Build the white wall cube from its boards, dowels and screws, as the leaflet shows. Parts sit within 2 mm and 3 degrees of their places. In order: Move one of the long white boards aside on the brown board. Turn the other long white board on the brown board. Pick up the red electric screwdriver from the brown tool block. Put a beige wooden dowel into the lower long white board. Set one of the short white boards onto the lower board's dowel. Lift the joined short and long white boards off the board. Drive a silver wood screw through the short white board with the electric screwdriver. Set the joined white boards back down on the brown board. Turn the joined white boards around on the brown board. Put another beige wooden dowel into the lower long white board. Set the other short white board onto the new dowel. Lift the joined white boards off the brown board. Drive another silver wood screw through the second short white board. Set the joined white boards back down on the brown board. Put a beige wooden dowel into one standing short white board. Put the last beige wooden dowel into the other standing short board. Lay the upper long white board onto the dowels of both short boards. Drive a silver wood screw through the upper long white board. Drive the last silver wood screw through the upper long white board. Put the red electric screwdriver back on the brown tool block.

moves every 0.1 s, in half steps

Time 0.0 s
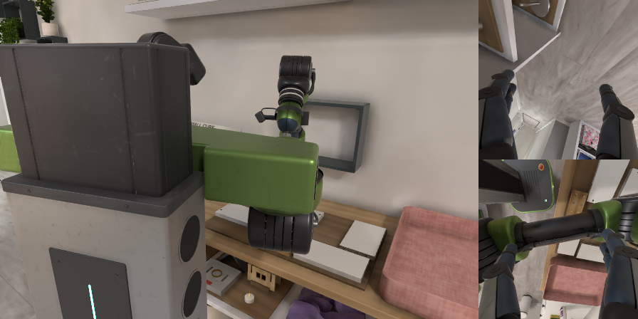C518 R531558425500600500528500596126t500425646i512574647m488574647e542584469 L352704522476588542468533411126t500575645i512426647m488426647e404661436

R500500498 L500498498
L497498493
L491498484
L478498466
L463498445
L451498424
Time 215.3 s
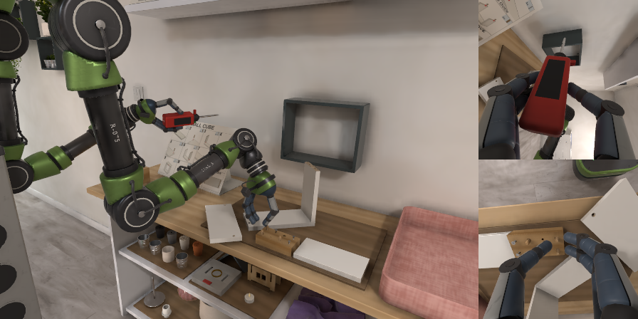C518 R518610447500600500417500555018t500482646i512517646m488517647e439578404 L447546517597520513522404482034t500519641i512467648m488468648e333578452

R505498507
R511498516
R516498525
R517500528
hold
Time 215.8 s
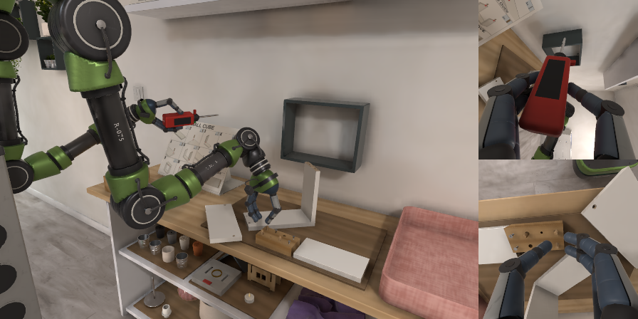C518 R520610451500600500417500555018t500482646i512517646m488517647e442577406 L447546517597520513522404482034t500519641i512467648m488468648e333578452

R506498509
hold
hold
R498498500
hold
R497502495
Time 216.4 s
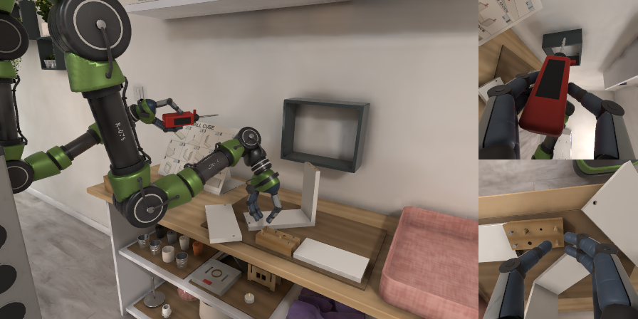C518 R521610452500600500417500555018t500482646i512517646m488517647e443577407 L447546517597520513522404482034t500519641i512467648m488468648e333578452

R494508489
R491520480500502500500
R488530474
R488534474
R491530480
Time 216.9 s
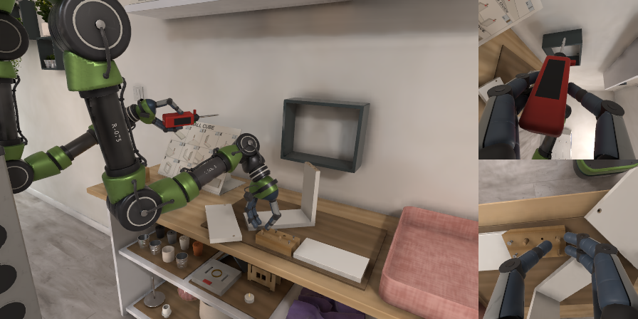C518 R519615448500600500417500556018t500482646i512517646m488517647e440577405 L447546517597520513522404482034t500519641i512467648m488468648e333578452

R494522489
hold
R498504500
hold
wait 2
R498502498
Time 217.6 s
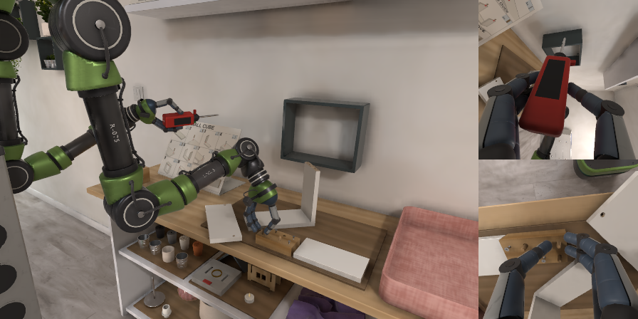C518 R519617447500600500417500556018t500482646i512517646m488517647e439578404 L447546517597520513522404482034t500519641i512467648m488468648e333578452

R498506498502502498500
R498510498
R498510498
hold
hold
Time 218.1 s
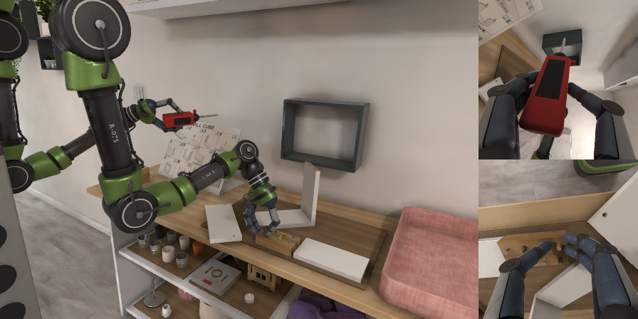C518 R519619447500600501418500557018t500482646i512517646m488517647e438578403 L447546517597520513522404482034t500519641i512467648m488468648e333578452

hold
R498500500
hold
hold
Rt500505500i500495500m500495500
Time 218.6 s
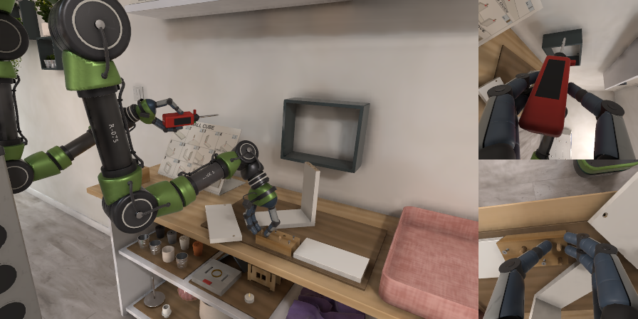C518 R519619447501600501418500557018t500482646i512517646m488517647e438578403 L447546517597520513522404482034t500519641i512467648m488468648e333578452

hold
Rt500506500i500495500m500495500
Rt500506500i500495500m500494500
Rt500506500i500495500m500495500
Rt500506500i500495500m500494500
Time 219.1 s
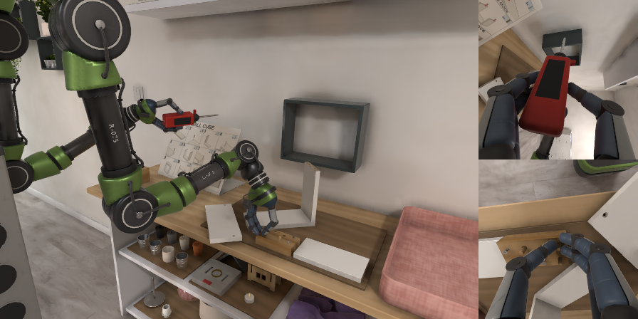C518 R519619447501600501418500557002t500490646i512509647m488510647e438578403 L447546517597520513522404482034t500519641i512467648m488468648e333578452

Rt500501500i500495500m500499500
Rt500503499i500499500m500497499
Rt500506497i500497498m500494497
Rt500510495i500495497m500491496
Rt500511495i500494497m500490496
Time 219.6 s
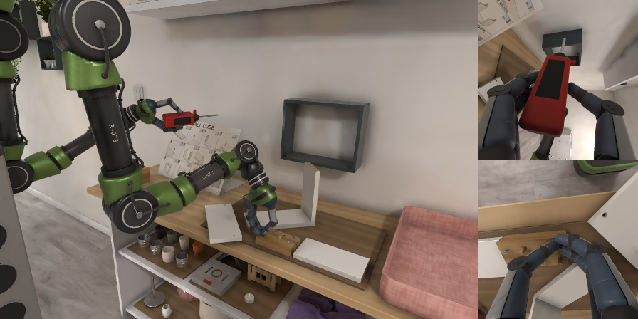C518 R519619447500600501418500557000t500493645i512504645m488509647e438578403 L447546517597520513522404482034t500519641i512467648m488468648e333578452

Rm500489496
Rt500509496
Rm500489495
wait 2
R500496498
R500490498
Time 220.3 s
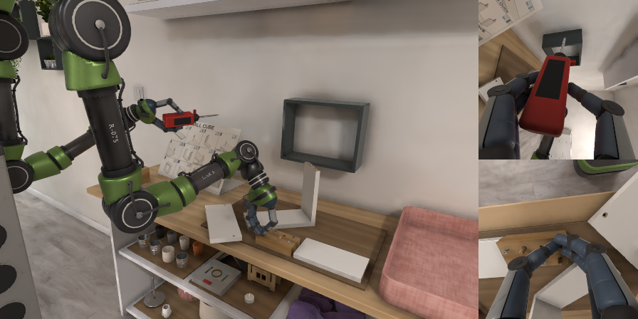C518 R519619447500600501418500557000t500493645i512503644m488509647e438578403 L447546517597520513522404482034t500519641i512467648m488468648e333578452

R500484498
R498476500
R498468500
R498462500
R498460498
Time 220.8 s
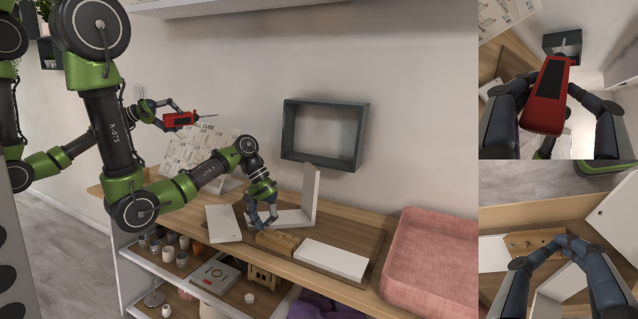C518 R519614447501600501418500557000t500493645i512503644m488509647e439578404 L447546517597520513522404482034t500519641i512467648m488468648e333578452

R498464498
R498476498
hold
R498494500
hold
Rt500508497m500488495
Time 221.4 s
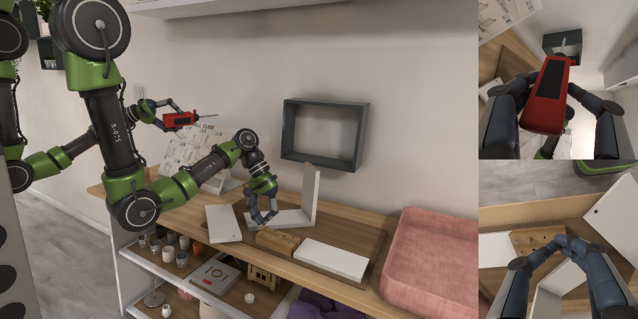C518 R519610447500600501418500557000t500493645i512503644m488509647e440578404 L447546517597520513522404482034t500519641i512467648m488468648e333578452

hold
Rt500507497i500504500
hold
hold
Ri500504500
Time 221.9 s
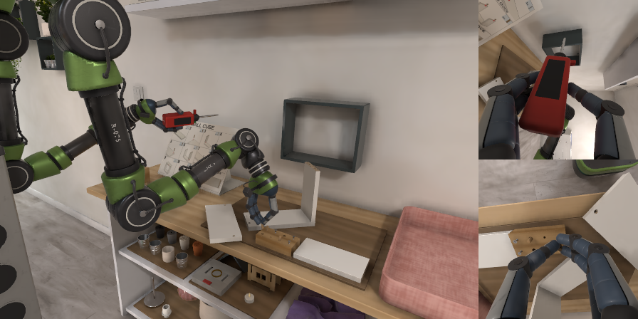C518 R519610447500600501418500557000t500493645i512506644m488509647e440577404 L447546517597520513522404482034t500519641i512467648m488468648e333578452

Ri500505500
Ri500505501
Ri500506501
hold
hold
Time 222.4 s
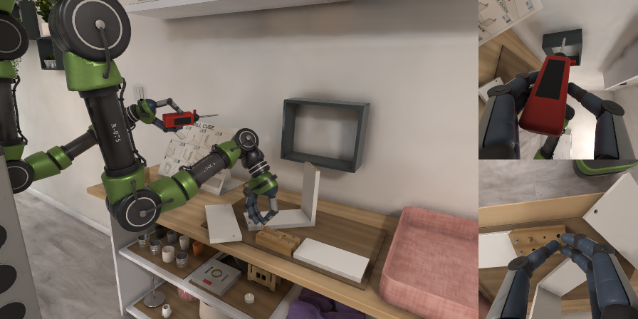C518 R519610447500600501418500557001t500493645i512513645m488509647e440577404 L447546517597520513522404482034t500519641i512467648m488468648e333578452

hold
R494500511500498500500
R489500528500496500500
R480500557500492500500
R471500582500492500500
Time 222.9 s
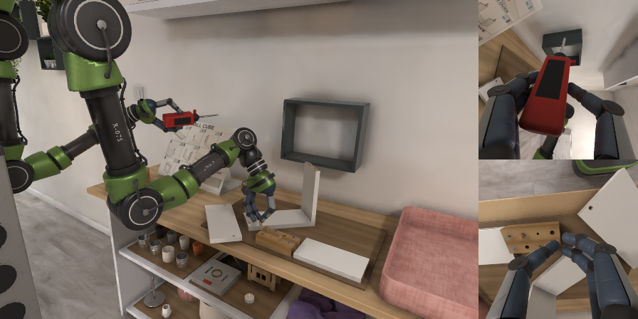C518 R517610453500600500416500555001t500493645i512514645m488509647e441577405 L447546517597520513522404482034t500519641i512467648m488468648e333578452

R464502601
R463506607500498502500
R465516593500502502500
R473524572500504500500
R482528544
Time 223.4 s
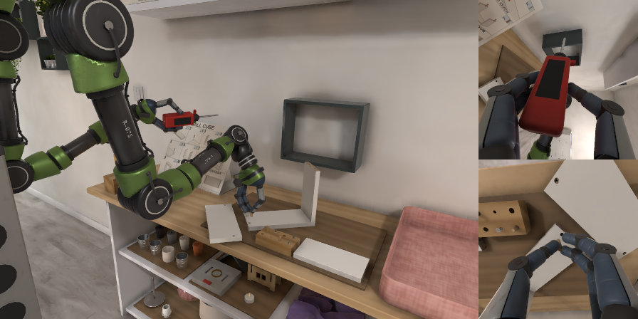C518 R511613471500600499416500555001t500494645i512514645m488509647e444576414 L447546517597520513522404482034t500519641i512467648m488468648e333578452

R490526521
R497518506
hold
hold
hold
hold
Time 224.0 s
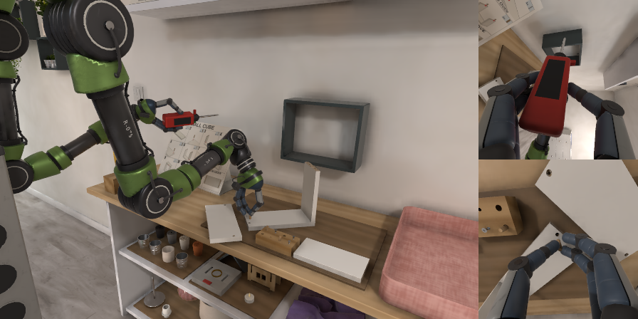C518 R511616473500600500416500555001t500494645i512514645m488509647e444576415 L447546517597520513522404482034t500519641i512467648m488468648e333578452

R497502493
R496506491
R496508489
R496510491
R497506493
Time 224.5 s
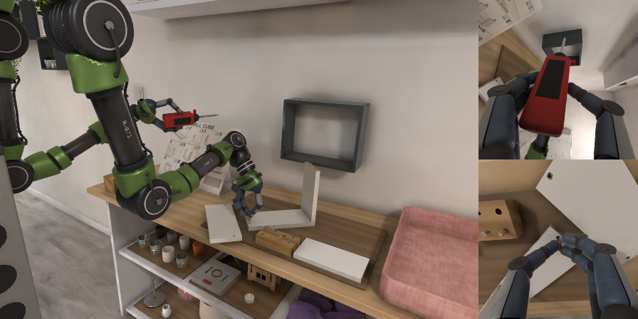C518 R510618471500600500416500555001t500494645i512514645m488509647e444576414 L447546517597520513522404482034t500519641i512467648m488468648e333578452

hold
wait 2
R498502498
R498504498
R498506498
R498506498
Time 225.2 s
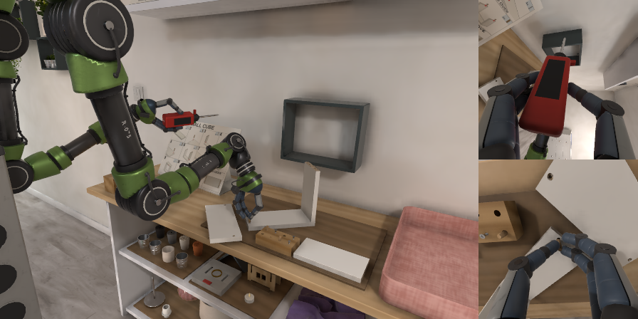C518 R510619471500600500416500555001t500494645i512514645m488509647e443576413 L447546517597520513522404482034t500519641i512467648m488468648e333578452

R498506498
R498506498
hold
hold
hold
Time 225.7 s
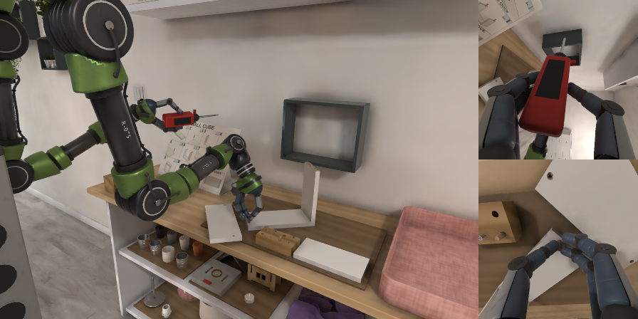C518 R510620471500600500416500555001t500493645i512514645m488509647e443576413 L447546517597520513522404482034t500519641i512467648m488468648e333578452

Rt500504499i500503501m500494498
Rt500501500i500499500m500499500
Rt500499500i500501500m500502500
Rt500497500i500502500m500503500
Rt500496500i500504500m500504500
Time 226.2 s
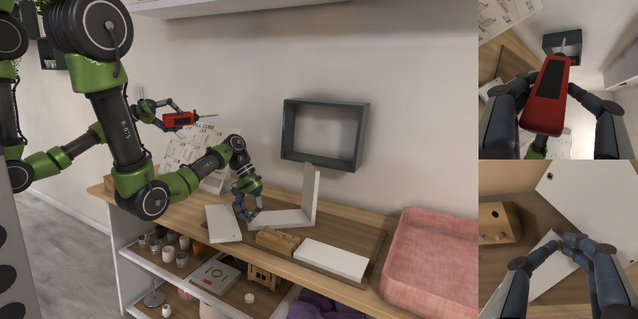C518 R510620471500600500416500555005t500491645i512515646m488512647e443576413 L447546517597520513522404482034t500519641i512467648m488468648e333578452

Rt500489499i500508500m500508499
Rt500490500i500506501
Rt500493500i500502501m500504500
Ri500498500
Ri500496500
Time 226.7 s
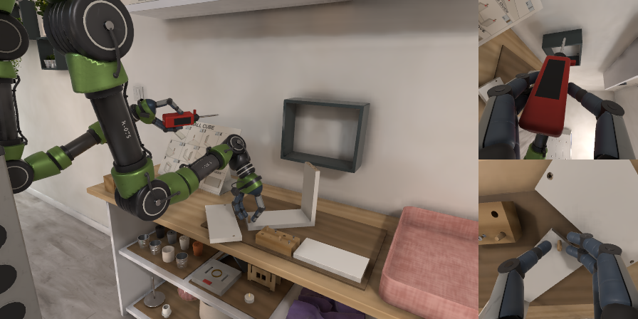C518 R510620471500600500416500555022t500481645i512521646m488519647e443576413 L447546517597520513522404482034t500519641i512467648m488468648e333578452

Ri500497500
hold
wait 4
R498496498
R498490498
R498482500
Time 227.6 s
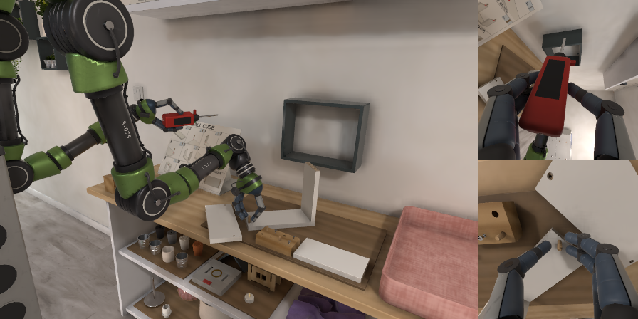C518 R510620471500600500416500555021t500481645i512518646m488519647e443576413 L447546517597520513522404482034t500519641i512467648m488468648e333578452

R496474501
R490472508
R483478515500500502500
R478486518
R479492517
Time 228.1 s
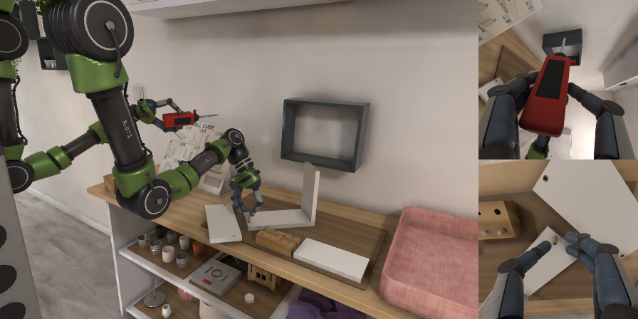C518 R508616473500600500416500555021t500481645i512518646m488519647e444576414 L447546517597520513522404482034t500519641i512467648m488468648e333578452

R484496511
R491498506
hold
hold
hold
R498502500
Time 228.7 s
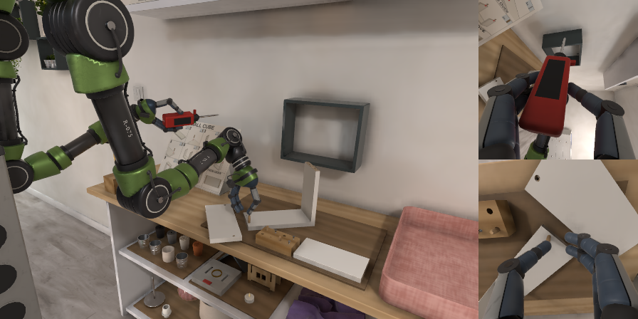C518 R506615475499600500416500555021t500481645i512518646m488519647e443576415 L447546517597520513522404482034t500519641i512467648m488468648e333578452

R498506502502500498500
R498512502
R498516502
R498518502
R498520500
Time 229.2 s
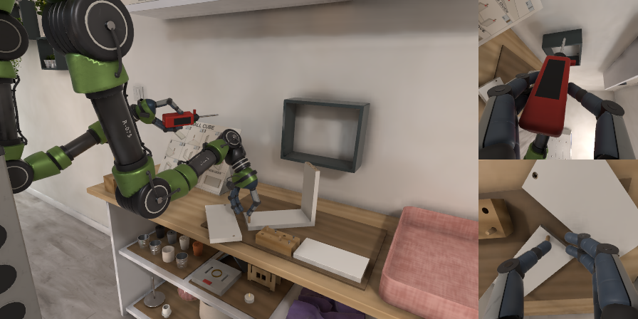C518 R506617475500600500417500555021t500481645i512518646m488519647e443576415 L447545516597520513522404482034t500519641i512467648m488468648e333578452

R498524500
R498526500t500499501
R498526500
R498524500t500498502
hold
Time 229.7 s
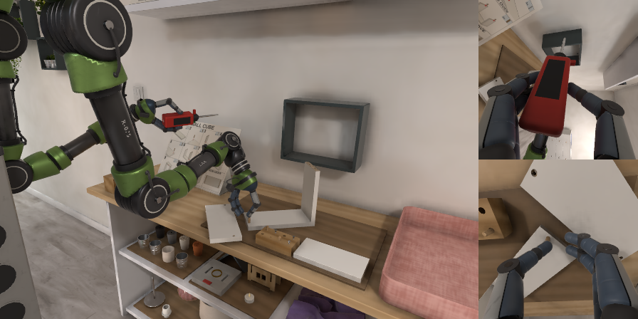C518 R506619475502600500417501555019t500482644i512518646m488519647e443576415 L446545516597519513522404482034t500519641i512467648m488468648e333578452

R496522499t500497503
Rt500496503
Rt500495503
Rt500495503
Rt500495503
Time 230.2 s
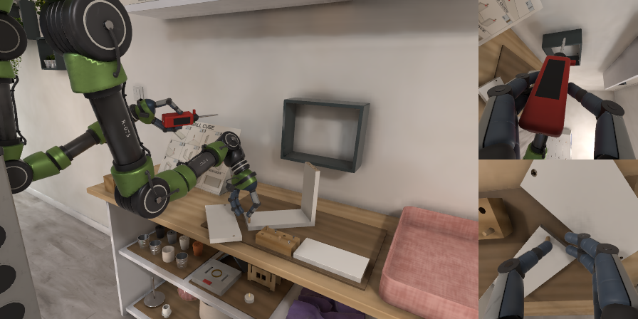C518 R506619475502600500417502555019t500482644i512518646m488519647e443576415 L446545516597519513522404482034t500519641i512467648m488468648e333578452

R496518499t500494503
R498508500
R498492498t500494503
R498472498t500495503
R501458496t500495503
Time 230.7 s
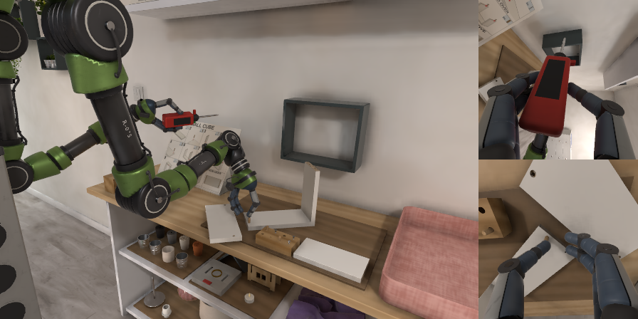C518 R506618476501600500416501555023t500478647i512518646m488519647e443576415 L447546517597520513522404482034t500519641i512467648m488468648e333578452

R498452498t500499500
R496460497t500503498
R496476497t500504498
hold
hold
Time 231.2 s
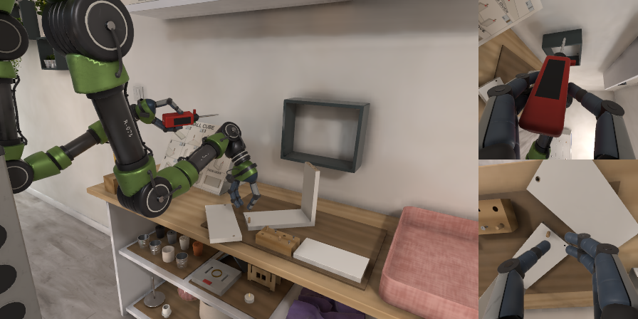C518 R506611475500600501416500555022t500479646i512518646m488519647e444575416 L447545517597520513522404482034t500519641i512467648m488468648e333578452

hold
hold
R501496492500510500500t500497499i500504500m500504499
R503494484502522498500t500489499i500512500m500512499
R508490467507540493500t500481500i500520500m500520500
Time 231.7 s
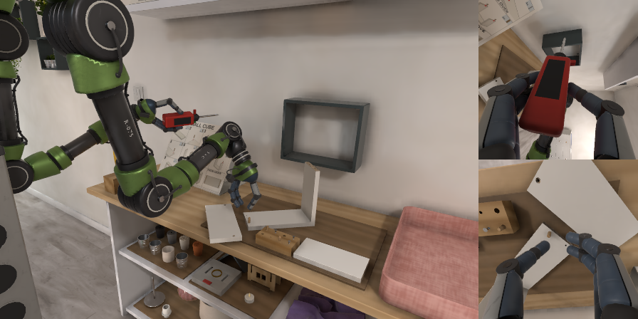C518 R506611475500600501419500558029t500476645i512522646m488522646e444575416 L447546517597520513522404482034t500519641i512467648m488468648e333578452

R511486451512554488500t500475500i500525500m500525500
R516482436522564482500t500473500i500527500m500527500
R519482428531570475500t500473500i500528500m500528500
R521482427537572472500t500480500i500520500m500520500
R523484429541572473500
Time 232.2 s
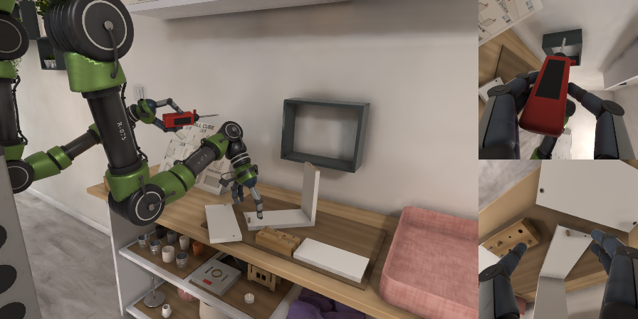C518 R510608464515598514449496586106t500438646i512561647m488561647e440577408 L447546517597520513522404482034t500519641i512467648m488468648e333578452

R524486433545572478500
R525488439546572482500
R524490445547572486500
R523492453548572490500
R520494459550574495500
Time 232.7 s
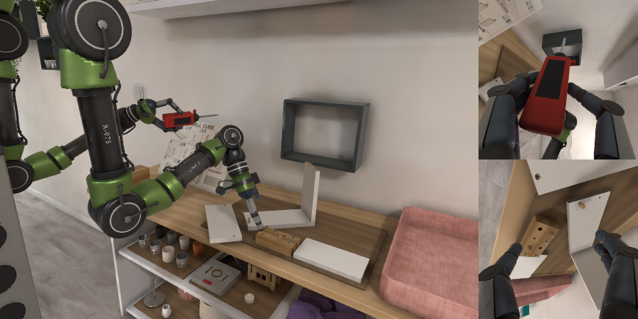C518 R516605452538587530494470595114t500433646i512564647m488564647e432578398 L447546517597520513522404482034t500519641i512467648m488468648e333578452

R519494463551574497500
R519496465551574501500
R520496469550574505500
R519498473549574509500
R519498475549572513500
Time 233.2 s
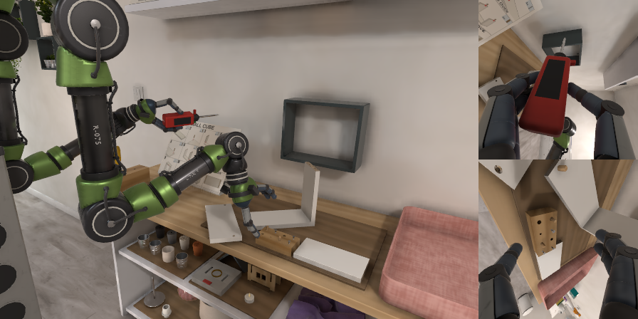C518 R520604446555576534539441570114t500433646i512564647m488564647e428578395 L447546517597520513522404482034t500519641i512467648m488468648e333578452

R518498477548572515500
R518496477547572519500
R518496479545574520500
R520498479544574524500
R520498481542574526500
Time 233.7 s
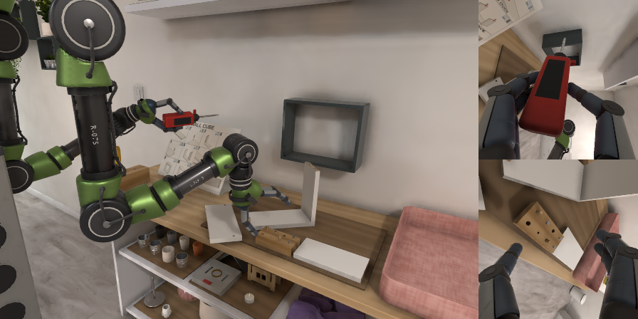C518 R524604442562573528571433521114t500433646i512564647m488564647e428578396 L447546517597520513522404482034t500519641i512467648m488468648e333578452

R522498480541572530500
R524498480539572533500
R526498478538572535500
R530498479536572539500
R532500479533572542500
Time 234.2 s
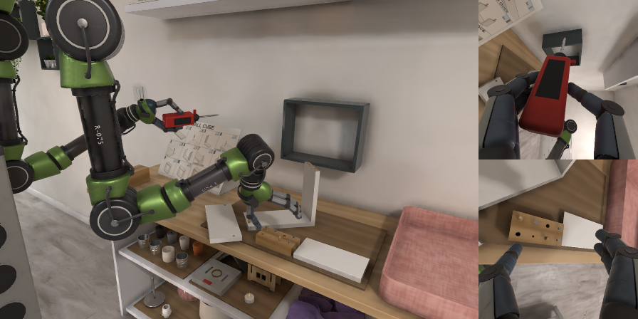C518 R529604438556581519581452465114t500433646i512564647m488564647e434578398 L447546517597520513522404482034t500519641i512467648m488468648e333578452

R538500478528570546500
R540502479524570549500
R547502478517568552500
R551504479511568553500
R556504480504566556500
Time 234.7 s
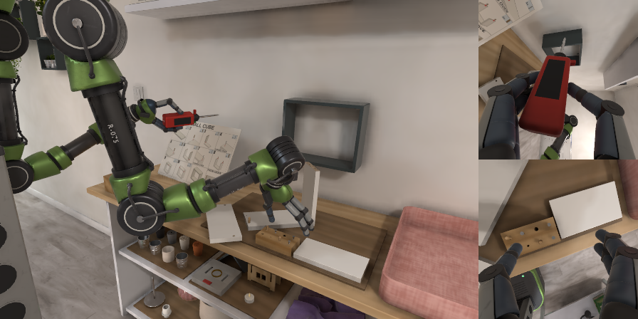C518 R538605434533594510563486424114t500433646i512564647m488564647e449576400 L447546517597520513522404482034t500519641i512467648m488468648e333578452

R560506482500566557500
R560508484497568550500
R559508486497572542500
R557510488497578528500
R555510489499584516500
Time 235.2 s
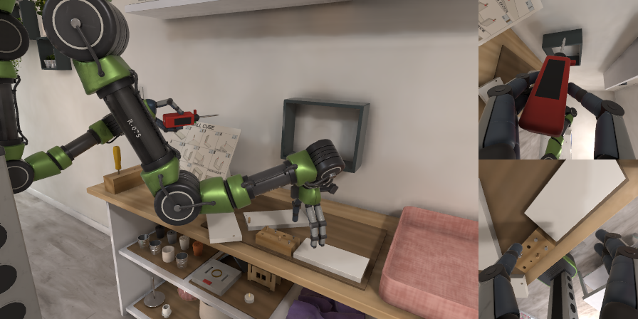C518 R549608431503600501523500403114t500433646i512564647m488564647e468570402 L447546517597520513522404482034t500519641i512467648m488468648e333578452

R552512493499588506500
R552512495500588500500
R551514497500586498500
R551514499500580498500
R541512499501566496500
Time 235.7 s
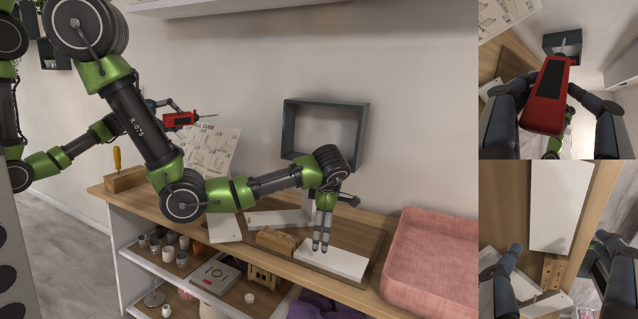C518 R560611429499600500464500407114t500433646i512564647m488564647e470569402 L447546516597520513522404482034t500519641i512467648m488468648e333578452

R531508499501548496500
R516502499499528496500
R506500499498514498500
hold
hold
